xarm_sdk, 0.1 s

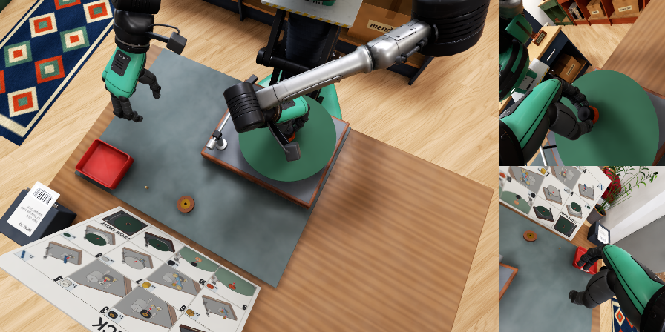R 555 -209 1036, 0 -1 -100, 97 -25 0, 49, tips 15 15 124, 24 79 125, 6 79 125, -10 40 66, -21 39 60. L 467 99 980, 1 -2 -100, 88 -47 2, 25, tips 16 -23 124, 24 -62 126, 6 -63 125, -10 -43 56, -22 -42 51. Base. Camera 745 163 1588, -25 -18 -95, -40 92 -6
right.set_servo_cartesian([554.9, -209.4, 1036.5, 179.9, 0.5, 75.6])
right.set_gripper_position(437)
right.move_thumb(15.2, 14.5, 124.3)
right.move_index(23.8, 79.0, 125.3)
right.move_middle(6.4, 78.7, 125.1)
right.move_ring(-9.9, 39.8, 66.1)
right.move_little(-21.0, 38.8, 59.7)
left.set_servo_cartesian([467.0, 98.5, 980.1, 178.8, 0.7, 62.0])
left.set_gripper_position(217)
left.move_thumb(15.6, -23.0, 124.1)
left.move_index(24.1, -62.0, 126.0)
left.move_middle(6.4, -63.0, 125.1)
left.move_ring(-10.1, -43.2, 55.7)
left.move_little(-22.1, -42.1, 50.9)
base.move(0.0, 0.0, 0.0)

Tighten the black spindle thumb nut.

right.set_servo_cartesian([555.5, -210.0, 1035.7, 179.9, 0.5, 75.7])
right.set_gripper_position(438)
right.move_thumb(15.1, 14.8, 124.4)
right.move_index(24.0, 79.4, 125.3)
right.move_middle(6.4, 78.4, 125.1)
right.move_ring(-9.9, 39.7, 66.1)
right.move_little(-21.5, 39.2, 59.3)
left.set_servo_cartesian([468.1, 96.0, 979.4, 178.8, 0.1, 34.0])
left.set_gripper_position(84)
left.move_thumb(15.1, -36.0, 121.2)
left.move_index(22.1, -51.2, 122.7)
left.move_middle(6.0, -54.7, 121.9)
left.move_ring(-10.4, -42.8, 55.7)
left.move_little(-21.7, -42.1, 50.8)
base.move(0.0, -0.2, 0.0)
